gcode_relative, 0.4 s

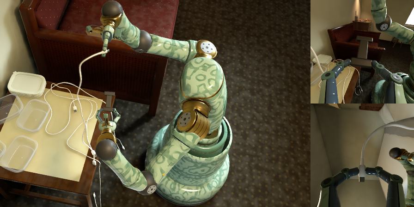R 429 149 635, -9 100 -1, 13 0 -99, 8, tips 0 -10 85, 0 9 84. L 406 202 388, 19 -95 -26, -98 -21 3, 33, tips 0 20 96, 0 -24 96. Camera 254 769 1447, 0 -51 -86, -98 -17 10

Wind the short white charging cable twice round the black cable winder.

T1 G91 G1 X-20.8 Y-3.7 Z-2.8 A0.5 B-2.0 C1.5 S0.0
T2 G91 G1 X23.1 Y1.4 Z6.8 A1.8 B0.2 C-0.5 S17.7
